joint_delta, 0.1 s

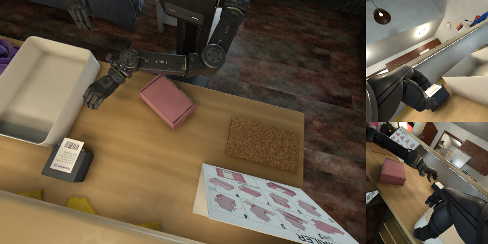R joints 139 94 -112 129 102 -68 16, 398 -290 193, 6 18 -98, 89 43 13, 59, tips 12 4 104, 18 74 105, 4 75 105, -10 75 102, -23 77 91. L joints 81 4 -81 73 10 -50 81, 683 -142 143, 57 -32 -75, -75 16 -64, 26, tips 13 -20 105, 18 -59 105, 4 -58 105, -11 -59 102, -23 -61 92. Torso joints 543. Base. Camera 814 221 711, -31 -5 -95, -36 93 6

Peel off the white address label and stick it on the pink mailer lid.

R500499500500500500501501t500500500i500500500m500501500r500499500l500500500 L500501500500500500500499t500500500i500500500m500501500l500500500 B518443539
